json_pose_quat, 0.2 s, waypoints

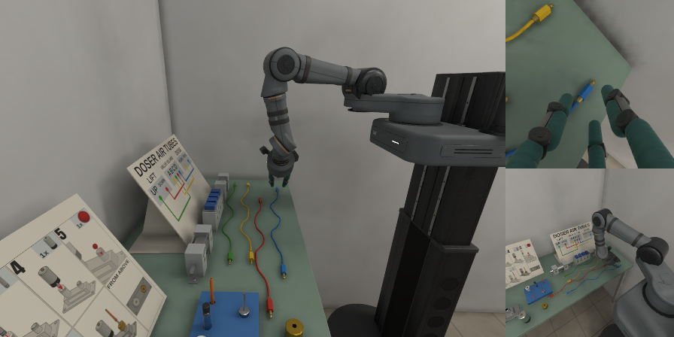R 449 -207 66, -3 -68 -74, -2 -74 68, 43. Base. Camera 540 780 477, 2 -94 -34, -100 -2 1
{"arm": {"position": [0.449, -0.207, 0.066], "rotation": [0.363, 0.932, -0.016, -0.010], "gripper": 0.043}, "base": [0.000, 0.000, 0.000]}

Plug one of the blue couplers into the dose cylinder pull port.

{"arm": {"position": [0.449, -0.217, 0.052], "rotation": [0.362, 0.932, -0.016, -0.009], "gripper": 0.042}}
